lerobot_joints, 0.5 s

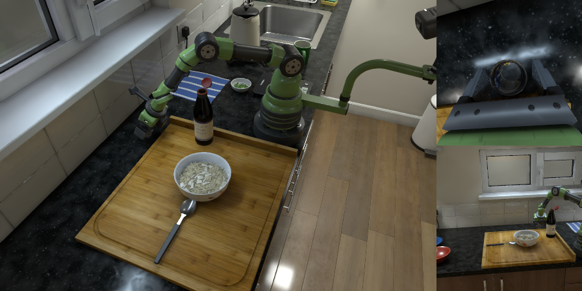R joints 58 70 73 -59 23 -104, 203 -418 39, -2 -48 -88, -100 3 0, 74. Camera 901 149 756, -67 -29 -68, -39 92 0
{"j1.pos": 58.1, "j2.pos": 70.0, "j3.pos": 73.4, "j4.pos": -59.3, "j5.pos": 22.8, "j6.pos": -103.8, "grip.pos": 78}

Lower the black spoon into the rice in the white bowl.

{"j1.pos": 57.8, "j2.pos": 65.7, "j3.pos": 76.6, "j4.pos": -57.3, "j5.pos": 23.7, "j6.pos": -106.2, "grip.pos": 78}
